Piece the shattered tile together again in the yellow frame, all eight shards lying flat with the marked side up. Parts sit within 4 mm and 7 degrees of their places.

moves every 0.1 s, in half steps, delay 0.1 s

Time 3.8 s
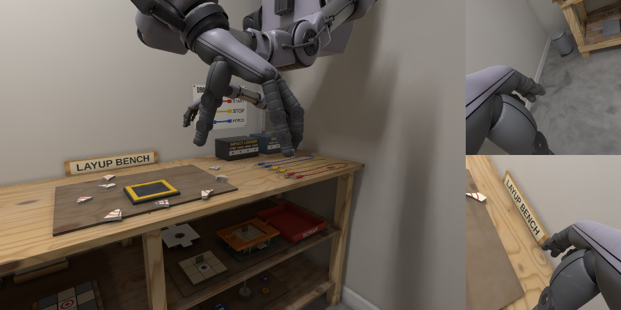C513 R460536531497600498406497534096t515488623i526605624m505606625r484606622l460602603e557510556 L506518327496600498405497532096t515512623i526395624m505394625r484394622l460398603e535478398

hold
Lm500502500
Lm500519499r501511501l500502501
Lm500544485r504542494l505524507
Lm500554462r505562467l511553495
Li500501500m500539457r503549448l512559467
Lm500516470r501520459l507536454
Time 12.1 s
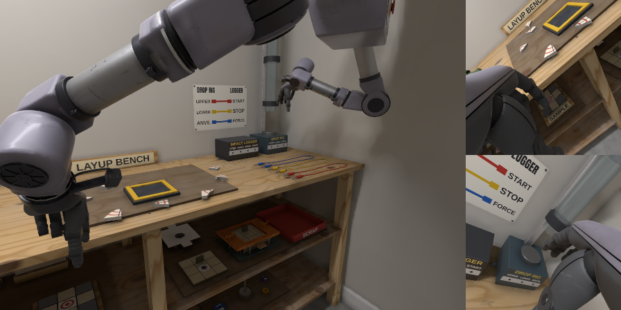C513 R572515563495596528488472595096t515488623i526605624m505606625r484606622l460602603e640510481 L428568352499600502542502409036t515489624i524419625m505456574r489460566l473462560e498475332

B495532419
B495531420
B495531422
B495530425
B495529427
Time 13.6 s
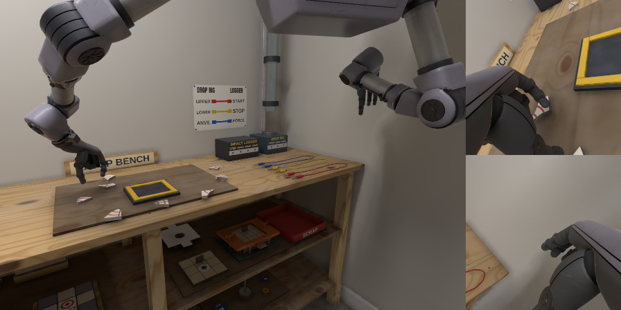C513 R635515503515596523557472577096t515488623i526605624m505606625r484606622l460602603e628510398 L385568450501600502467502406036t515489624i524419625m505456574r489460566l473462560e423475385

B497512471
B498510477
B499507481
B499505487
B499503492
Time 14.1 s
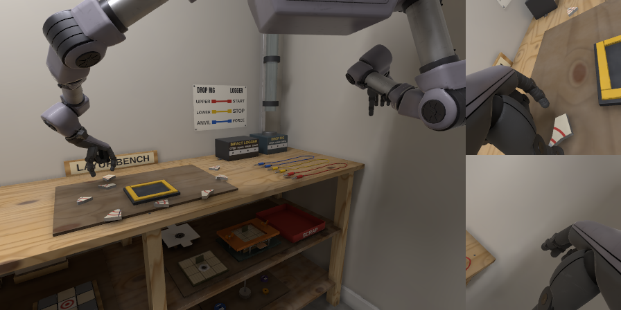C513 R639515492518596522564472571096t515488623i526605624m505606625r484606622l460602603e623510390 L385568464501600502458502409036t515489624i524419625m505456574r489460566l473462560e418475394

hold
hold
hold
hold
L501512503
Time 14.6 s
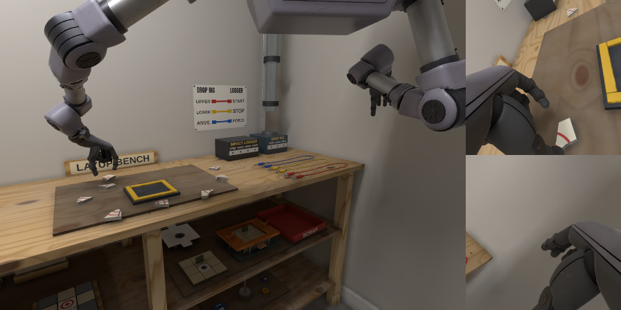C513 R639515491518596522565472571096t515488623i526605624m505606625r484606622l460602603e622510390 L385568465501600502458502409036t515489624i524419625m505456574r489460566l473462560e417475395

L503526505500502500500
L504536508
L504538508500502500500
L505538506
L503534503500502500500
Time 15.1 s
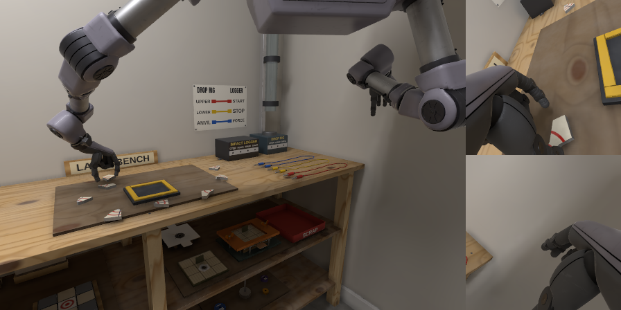C513 R639515491518596522565472571096t515488623i526605624m505606625r484606622l460602603e622511390 L386576467502600502456503410036t515489624i524419625m505456574r489460566l473462560e423484402

L502526501
L500516500
L498508499
hold
hold
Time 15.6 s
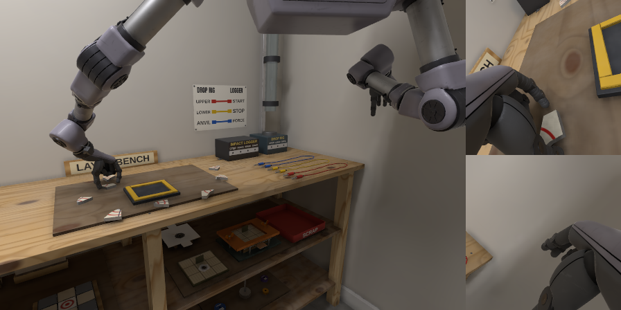C513 R639515491518596522565472571096t515488623i526605624m505606625r484606622l460602603e622511390 L386581467502600502456503410036t515489624i524419625m505456574r489460566l473462560e425487407

hold
L500504500
L500508500
L502508501
L502508501
L500510500
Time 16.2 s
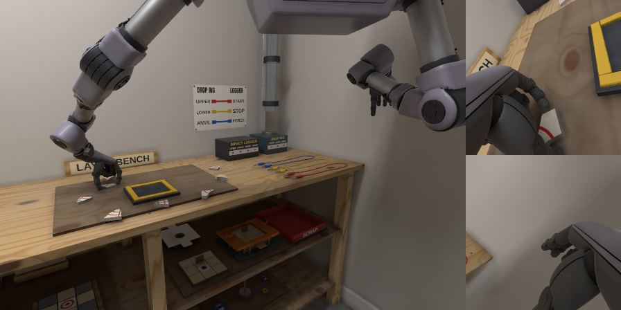C513 R639515491518596522565472571096t515488623i526605624m505606625r484606622l460602603e622510390 L386583467502600502456503410036t515489624i524419625m505456574r489460566l473462560e426487409

L501500498
Lt498500500
hold
hold
hold
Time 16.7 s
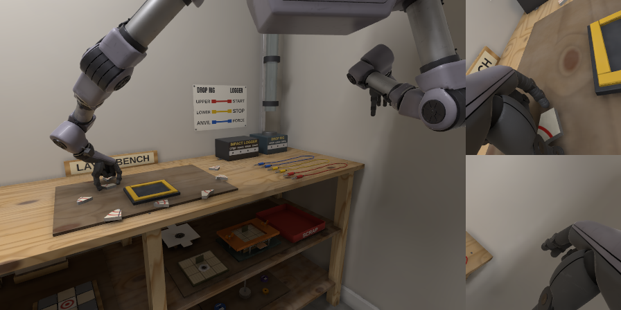C513 R639515491518596522565472571096t515488623i526605624m505606625r484606622l460602603e622511390 L386583467501600502456503410036t515489624i524419625m505456574r489460566l473462560e426487409

hold
L499500502t500497500i500503500
Lt500495500i500505500
hold
Lt500496500i500504500
Lt500496500i500504500
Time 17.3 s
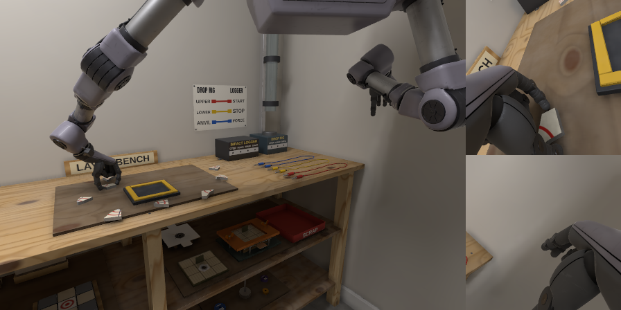C513 R639515491518596522565472571096t515488623i526605624m505606625r484606622l460602603e622510390 L386583467502600502456503410030t515485624i523424625m505456574r489460566l473462560e426487409

Li500504500
Lt500496500i500504500
Lt500496500i500504500
Lt500496500i500504500
Lt500496500i500504500
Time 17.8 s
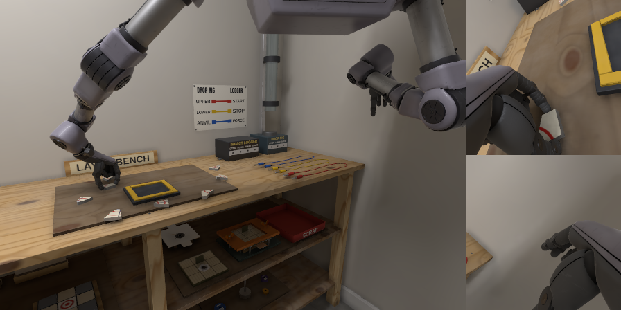C513 R639515491518596522565472571096t515488623i526605624m505606625r484606622l460602603e622510390 L386583467501600502456503410022t515481624i523430625m505456574r489460566l473462560e426487409

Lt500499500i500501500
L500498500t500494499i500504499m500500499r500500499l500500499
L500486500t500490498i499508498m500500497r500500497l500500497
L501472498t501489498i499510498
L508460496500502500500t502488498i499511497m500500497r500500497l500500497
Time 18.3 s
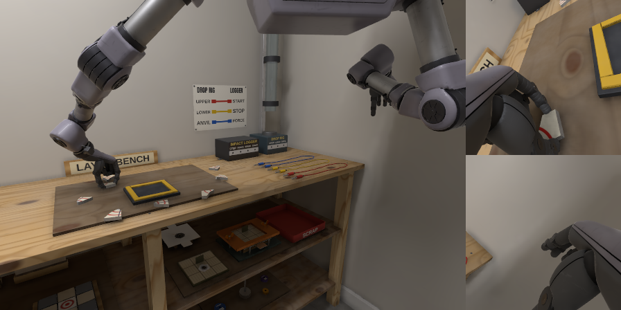C513 R639515491518596522565472571096t515488623i526605624m505606625r484606622l460602603e622510390 L386579467501600502456502410019t514478624i522431625m505456572r489460564l473462557e424486405

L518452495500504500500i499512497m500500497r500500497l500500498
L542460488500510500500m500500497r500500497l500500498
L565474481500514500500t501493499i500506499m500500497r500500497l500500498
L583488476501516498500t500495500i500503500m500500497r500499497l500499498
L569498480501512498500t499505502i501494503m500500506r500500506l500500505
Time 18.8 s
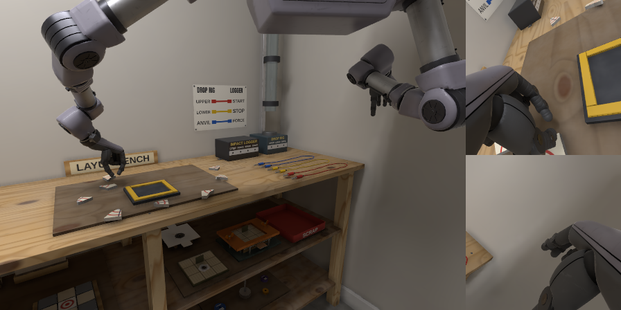C513 R639515491518596522565472571096t515488623i526605624m505606625r484606622l460602603e622510390 L400571463501600502447502415001t516466622i521444623m505456567r489460559l473462554e418474388

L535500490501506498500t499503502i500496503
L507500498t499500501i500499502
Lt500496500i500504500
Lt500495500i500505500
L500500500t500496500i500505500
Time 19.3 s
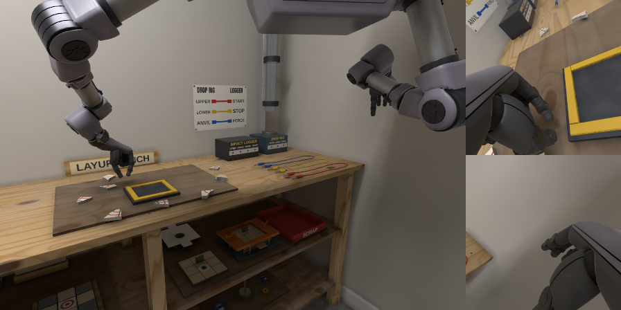C513 R639515491518596522565472571096t515488623i526605624m505606625r484606622l460602603e622510390 L404571461502600502445503417001t515466624i521443625m505456574r489460566l473462560e418473386

Lt500496500i500505500
Lt500496500i500505500
L493502502t500503500i501495500
L474504504500498500500t500507500i501491499
L451508508500494500500t499511500i501487500
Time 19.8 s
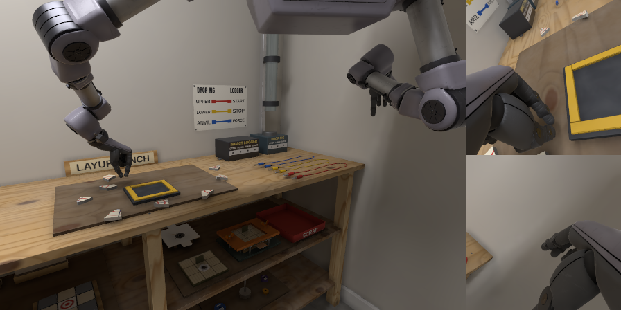C513 R639515491518596522565472571096t515488623i526605624m505606625r484606622l460602603e622510390 L402571462502600502445503416000t515465624i521443625m505456574r489460566l473462560e418474388

L431514514500492500500t500511500i501488500
L429516513500494500500t500511500i501489500
L458514508t500511500i501489500
L485512502t500510500i501491500
hold
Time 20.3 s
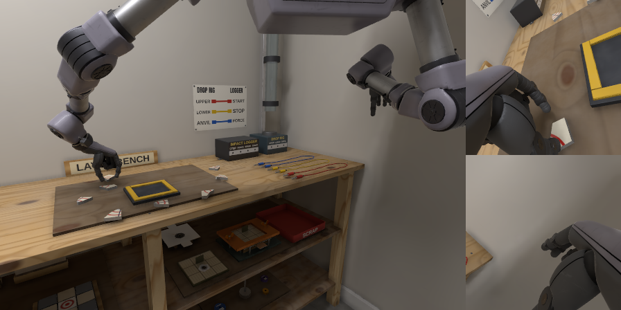C513 R639515491518596522565472571096t515488623i526605624m505606625r484606622l460602603e622511390 L388575464502600502449503414026t515482624i523425626m505456574r489460566l473462560e421482399

hold
hold
hold
L499510502
L499522502499498502500
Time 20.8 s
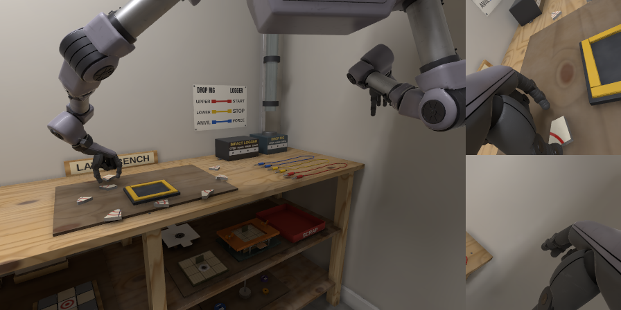C513 R639515491518596522565472571096t515488623i526605624m505606625r484606622l460602603e622510390 L388576464502600502449503414031t515485624i523423625m505456574r489460566l473462560e422482400

L502528501
L500528500
L497522501
L500516500
hold
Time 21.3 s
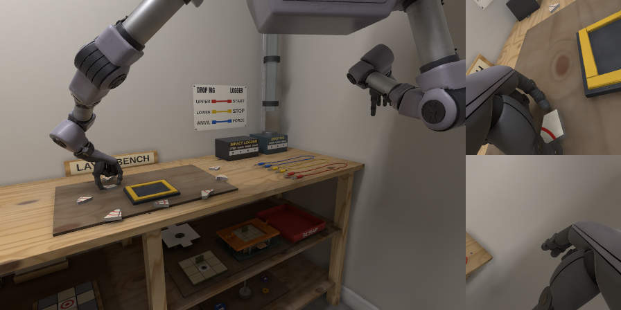C513 R639515491518596522565472571096t515488623i526605624m505606625r484606622l460602603e622511390 L388582464501600502449502414031t515485624i523422625m505456574r489460566l473462560e425487406

L500502500
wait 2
Lt500498500i500501500
Lt500494500i500505500
hold
Lt500496500i500504500
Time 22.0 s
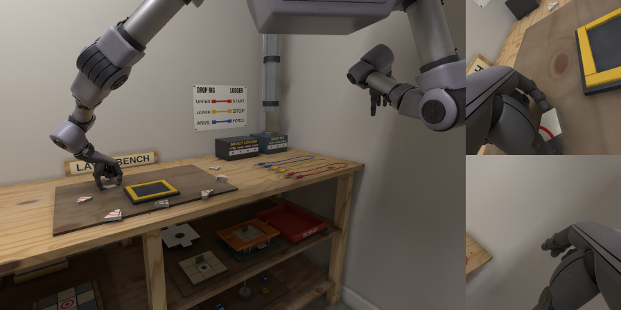C513 R639515491518596522565472571096t515488623i526605624m505606625r484606622l460602603e622510390 L388582464501600502449502414024t515481624i523426625m505456574r489460566l473462560e425487406

Lt500496500i500504500
Li500504500
Lt500496500i500504500
Lt500497499
Lt501493498i500507498m500500498r500500498l500500498
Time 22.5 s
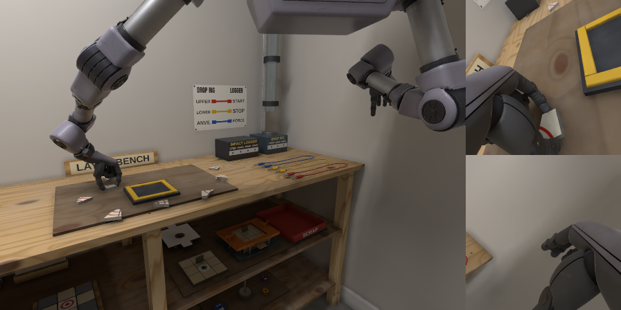C513 R639515491518596522565472571096t515488623i526605624m505606625r484606622l460602603e622510390 L388582464501600502449502414020t515478624i523429626m505456574r489460566l473462560e425487406

Lt501489498i499511497m500500497r500500497
L500498500t501490498m500500497r500500497l500500497
L500486500t501489498m500500497r500500497
L500472500t502489498m500500497r500500497l500500498
L508460496500502500500m500500497r500500497l500500498
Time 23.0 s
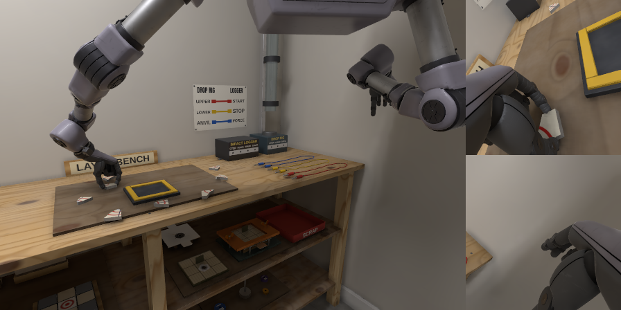C513 R639515491518596522565472571096t515488623i526605624m505606625r484606622l460602603e622510390 L388579464501600502449502414019t514477624i523430625m505456569r489460561l473462556e424485403

L521452494500504500500
L548460486501510498500m500500497r500499497l500499498
L576474480501514498500
L594488475501514498500m500500497r500499498l500499498
L603496474501516498500
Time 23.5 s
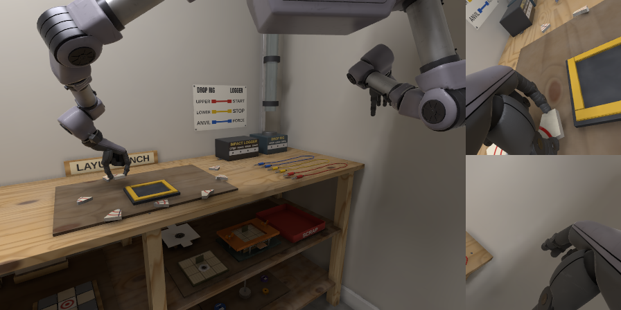C513 R639515491518596522565472571096t515488623i526605624m505606625r484606622l460602603e622510390 L404571460501600501442502419019t514477624i523430625m505456565r488459557l473461553e417472386

L605500474501516498500m500499498r500499499l500499498
L605502474501516498500
L605504472501516498500
L601508473501516498500
L583516478500514500500
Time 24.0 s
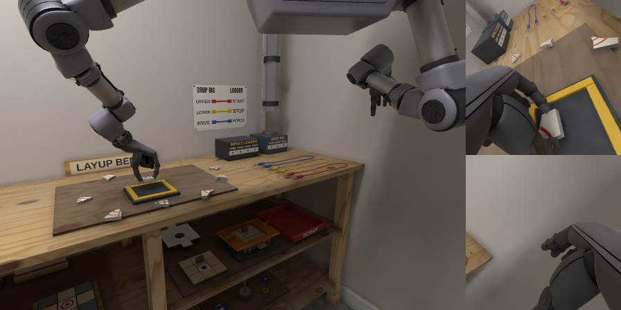C513 R639515491518596522565472571096t515488623i526605624m505606625r484606622l460602603e622511390 L433572452502600502430503429019t514477624i523430625m505455563r488458557l472460551e420471375

L561520486500510500500
L534518492501506498500
L513514498
L502508501
hold
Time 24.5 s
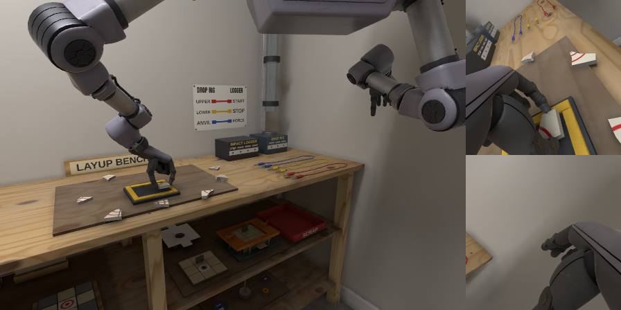C513 R639515491518596522565472571096t515488623i526605624m505606625r484606622l460602603e622511390 L442576450503600502426503432019t514477624i523430625m505455563r488458557l472460551e428479371

hold
hold
Lt503489498r500499499
hold
L500504500502496501500
L497510501506492500500
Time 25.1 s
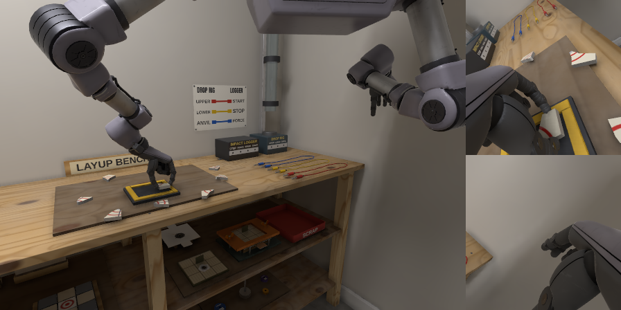C513 R639515491518596522565472571096t515488623i526605624m505606625r484606622l460602603e622510390 L442576450503600502427503432019t515477624i523430625m505455563r488457556l472460551e428479371

L498512499507494498500
L498510499506498495500
L500508500504498495500
L504506499
hold
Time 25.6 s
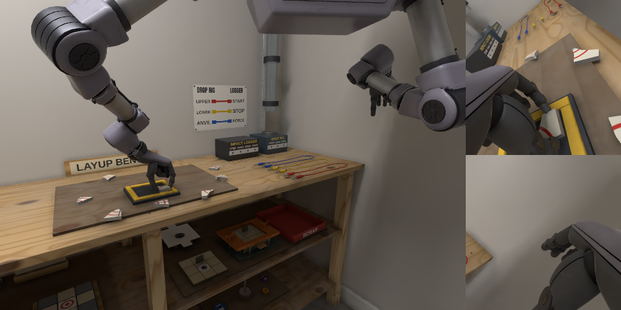C513 R639515491518596522565472571096t515488623i526605624m505606625r484606622l460602603e622510390 L442579450505600507430508429019t515477624i523430625m505455563r488457556l472460551e429481370

L504500499
L504500499
hold
hold
hold
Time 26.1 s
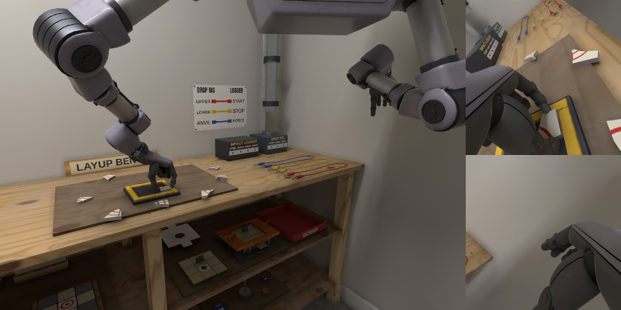C513 R639515491518596522565472571096t515488623i526605624m505606625r484606622l460602603e622510390 L443579450505600507430508429019t515477624i523430625m505455563r488457556l472460551e430481370

Lt501494499i499506499
L498500499t500499500i500501500
Lt500501500i500499500
hold
Lt500501500i500499500
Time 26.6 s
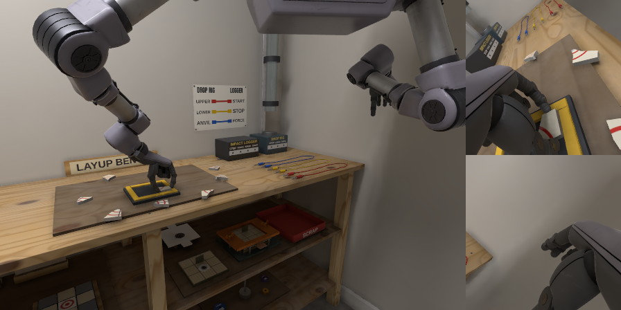C513 R639515491518596522565472571096t515488623i526605624m505606625r484606622l460602603e622510390 L443579450505600507430508429022t514479624i523429625m505455563r488457556l472460551e430481370

L500498500i500499500
L500490500t500505500i500495500
L501480503t501505500m500501505r500502504l500501504
L511472512497504501500m500502507r500503506l501502505
L524468522495508503500i500498500m500501507r500502508l500502505
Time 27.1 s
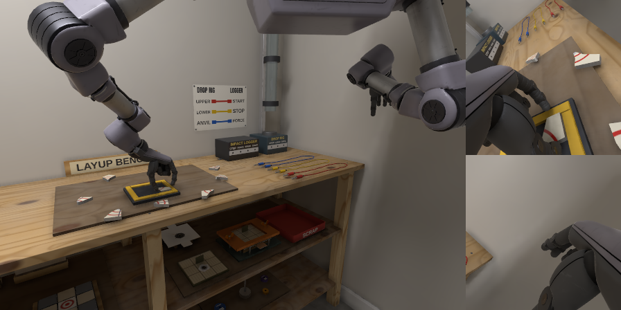C513 R639515491518596522565472571096t515488623i526605624m505606625r484606622l460602603e622510390 L443575451505600506429508430028t515484624i523424625m505457568r488459559l473462555e427478370

L547472544492514504500m500500506l500501504
L563482560492518506500r500500504l500500503
L576490572489520507500
L579496575489520509500m500500501l500500501
L579500575491520510500
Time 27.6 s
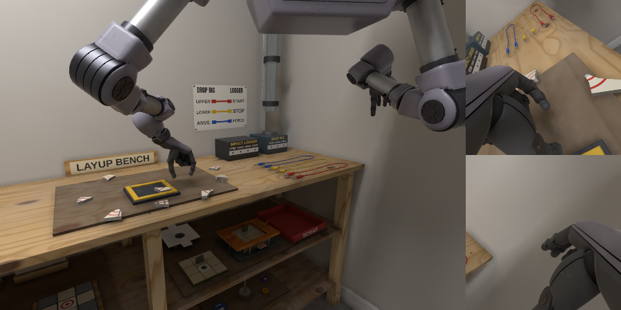C513 R639515491518596522565472571096t515488623i526605624m505606625r484606622l460602603e622511390 L460571467499600497418498442029t515484624i523423625m505457574r489460566l473462559e447501379

L578502573491520510500
L578500573489520509500
L580500573491520510500
L580502573491520510500
L576506570491518510500
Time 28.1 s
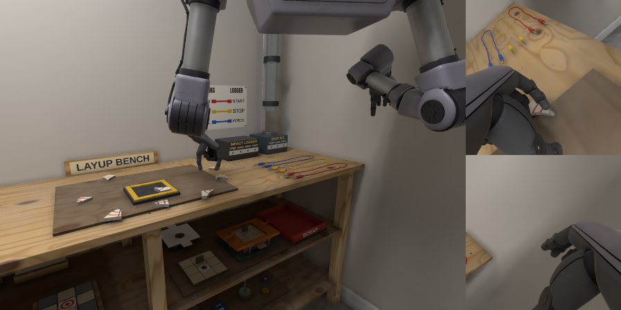C513 R639515491518596522565472571096t515488623i526605624m505606625r484606622l460602603e622511390 L482571487489599489410486460029t515484624i523423625m505457574r489460566l473463559e482516408

L564512558493516510500
L549518543495514509500
L526516523498508506500
L509512511
L501508503
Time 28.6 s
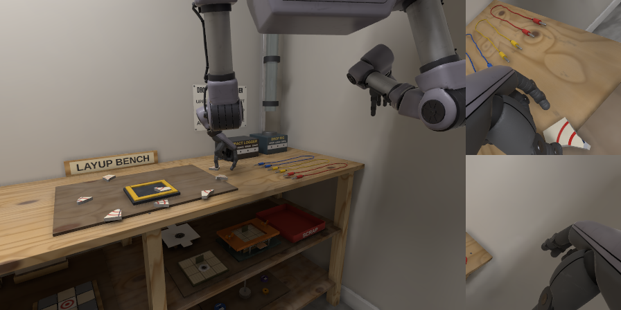C513 R639515491518596522565472571096t515488623i526605624m505606625r484606622l460602603e622511390 L492575497482597486407479470029t515484624i523423625m505457574r489460566l473463559e496515423

L500502500
hold
hold
L496512499500502500500
L495524496
L495530496
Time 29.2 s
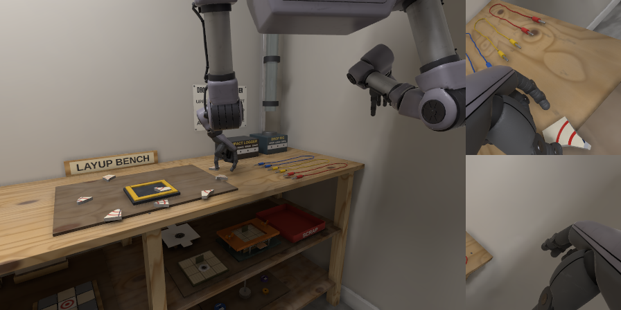C513 R639515491518596522565472571096t515488623i526605624m505606625r484606622l460602603e622510390 L492577497482597487407479470029t515484624i523423625m505457574r489460566l473463559e496515423

L495530496
L494524498
L494516498
L498508499
hold
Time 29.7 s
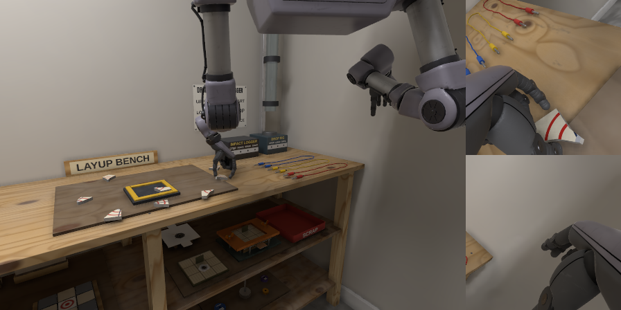C513 R639515491518596522565472571096t515488623i526605624m505606625r484606622l460602603e622510390 L491583496482597486407479470029t515484624i523423625m505457574r489460566l473463559e494515423

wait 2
Lt500498500i500501500
Lt500495500i500505500
hold
Lt500496500i500505500
Lt500496500i500505500
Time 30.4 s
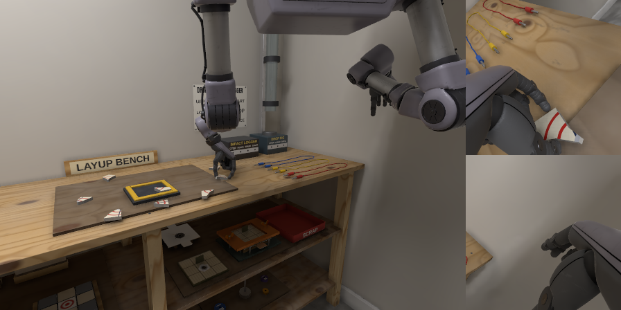C513 R639515491518596522565472571096t515488623i526605624m505606625r484606622l460602603e622510390 L491583496482597487407479470023t515480624i523427625m505457574r489460566l473463559e494515423

Li500504500
Lt500500501i500499500
Lt501497499i500504499
Lt501492498i500508498m500500497r500500497l500500498
Lt500490498i499510498
L500498500i499510498m500500497r500500497l500500497
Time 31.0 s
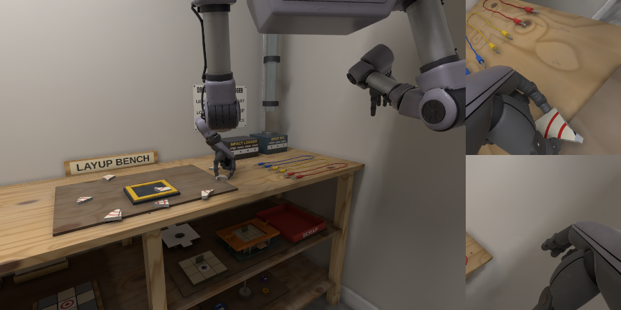C513 R639515491518596522565472571096t515488623i526605624m505606625r484606622l460602603e622511390 L491583496482597487407479470019t515477624i523430625m505457572r489460564l473463558e494515423

L500484500t501490499i499510498m500500497r500500497
L498470499t502490498m500500497l500500498
L491456495500496500500i499510498m500500497r500500497l500500498
L479448487501488498500i499511497m500500497r500499497l500500498
L452458472503478497500t502490498m500500497l500499498
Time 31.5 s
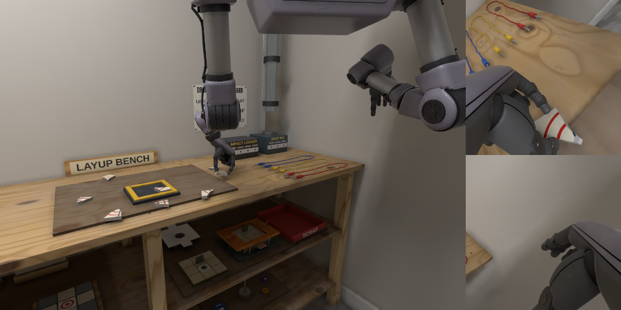C513 R639515491518596522565472571096t515488623i526605624m505606625r484606622l460602603e622510390 L490576495482598487408479468018t514477624i522431626m505457567r489460560l473463555e493516419

L427474460504468495500m500500497r500499498l500499498
L409486450506464495500
L402496446506462495500t503489498m500499498r500499498l500499498
L402500446506464494500
L400500445508464494500
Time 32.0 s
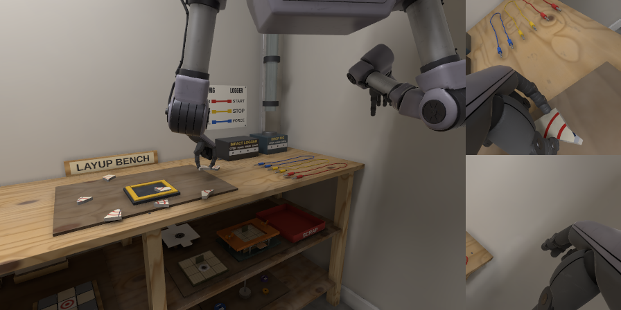C513 R639515491518596522565472571096t515488623i526605624m505606625r484606622l460602603e623510390 L468571483491599487421485440018t514477624i522431625m505456563r488458556l473461552e464512397

L399500443508462496500
L402500444507462498500
L404500447507464498500
L402502444509464499500
L402504444509464499500
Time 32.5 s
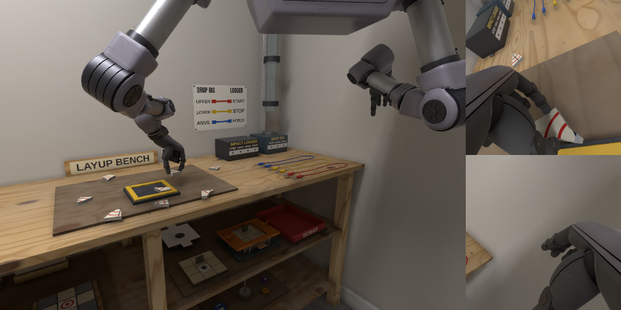C513 R639515491518596522565472571096t515488623i526605624m505606625r484606622l460602603e623510390 L441570468498600492447492416019t515477624i522431625m505456563r488458556l472461551e434489376

L406508447509464499500
L420512456510462501500
L441516467510462501500
L470518482508464502500
L488514492506462502500
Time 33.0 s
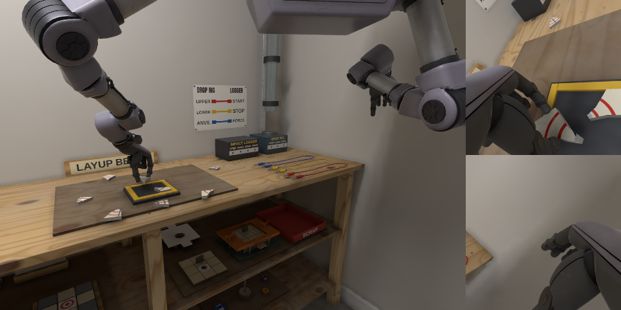C513 R639515491518596522565472571096t515488623i526605624m505606625r484606622l460602603e622510390 L420573456500600499479499402019t515477624i522431625m505456563r488458556l472461551e427477369

L499508497504456501500
L502504501504448501500
L504502501502438501500
L504502501500432500500
L501500503502438501500
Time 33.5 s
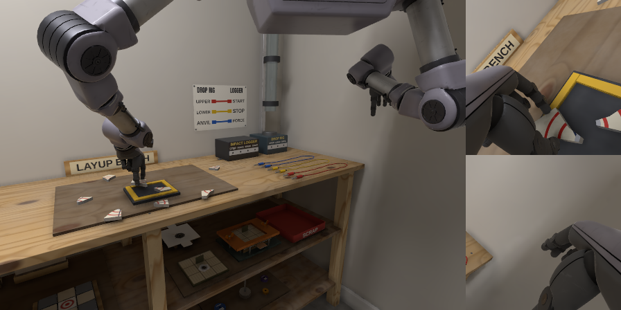C513 R639515491518596522565472571096t515488623i526605624m505606625r484606622l460602603e622511390 L419575456499600501528501404019t515477624i522431625m505456563r488458556l472461551e441487362

L501498504502452501500
L499500502500472500500
hold
hold
hold
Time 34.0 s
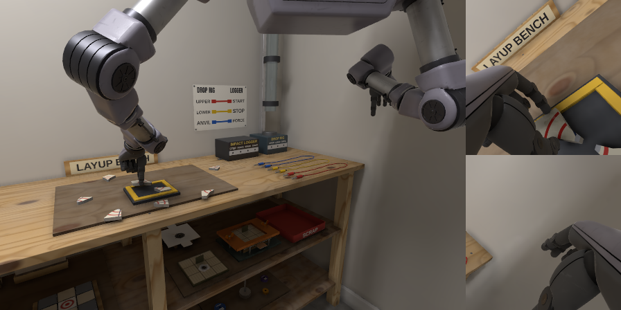C513 R639515491518596522565472571096t515488623i526605624m505606625r484606622l460602603e622510390 L419575456499600502555502417019t515477624i522431625m505456563r488458556l472461551e446491363

hold
L500504500504500501500
L500508500
L500510500503500503500
L500510500505500504500
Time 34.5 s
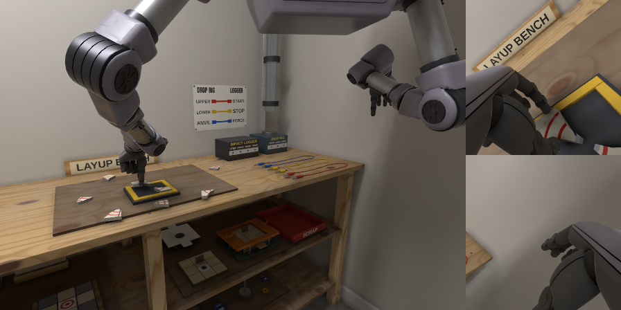C513 R639515491518596522565472571096t515488623i526605624m505606625r484606622l460602603e622510390 L419576456497600504555505417019t515477624i522431625m505456563r488458556l472461551e448493362

L501512498505500504500
L501512498503500503500
L499508502504500501500
L496504501
L494502500
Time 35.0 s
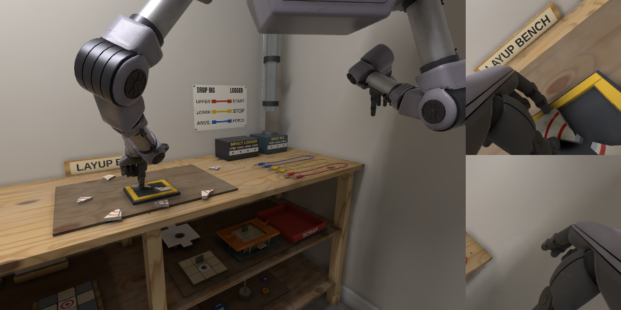C513 R639515491518596522565472571096t515488623i526605624m505606625r484606622l460602603e622511390 L419579456495600507555509417019t515477624i522431625m505456563r488458556l472461551e450494363

L493500502
Lt500489498r500499500l500499500
hold
hold
Lt500493499i499507499
L501500498t500498500i500502500
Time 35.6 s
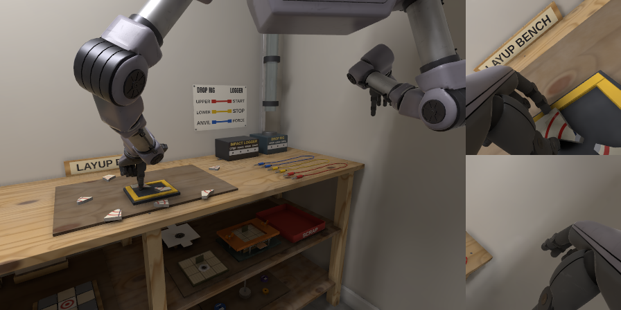C513 R639515491518596522565472571096t515488623i526605624m505606625r484606622l460602603e622510390 L418579457496600508555509417019t515478624i522432625m505456563r488457556l472460551e450494363

Lt501500500i500499500
Lt500501500
Li500500499
L500498500t500501500i500499500
L500492500t500504500i500496500
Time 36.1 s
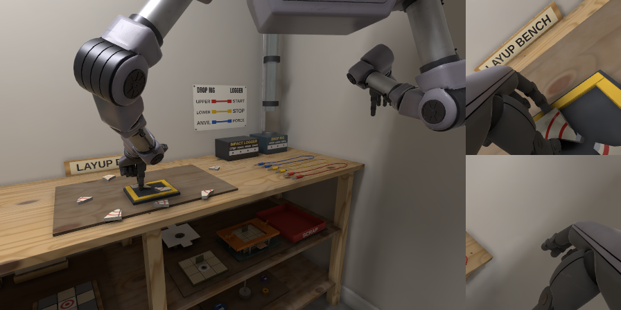C513 R639515491518596522565472571096t515488623i526605624m505606625r484606622l460602603e622510390 L419579456495600507555509417022t515479624i523430625m505456563r488457556l472460551e450494363

L497486501t500506500i501493500m500501504r500502504l500502503
L489478507500494500500m500500506r500501505l500501504
L481474515498486499500m500500506r500501505l500501505
L464480527498476499500m500500506r500501505l500501505
L449486541498468499500m500501505r500501504
